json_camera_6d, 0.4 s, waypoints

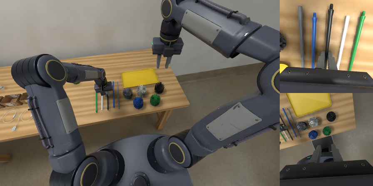R 105 -130 498, -1 57 82, 100 0 1, 30. L -242 13 795, 0 55 83, -98 15 -10, 9. Camera 1533, 0 -56 -83
{"right": {"position": [0.105, -0.130, 0.498], "rotation": [0.000, -0.822, 0.570, 1.000, 0.004, 0.006], "gripper": 0.030}, "left": {"position": [-0.242, 0.013, 0.795], "rotation": [0.187, 0.819, -0.543, -0.982, 0.155, -0.105], "gripper": 0.009}}

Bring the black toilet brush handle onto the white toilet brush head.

{"right": {"position": [0.064, -0.137, 0.514], "rotation": [-0.020, -0.771, 0.636, 0.998, 0.020, 0.056], "gripper": 0.030}, "left": {"position": [-0.228, -0.006, 0.755], "rotation": [0.086, 0.909, -0.407, -0.996, 0.092, -0.004], "gripper": 0.000}}
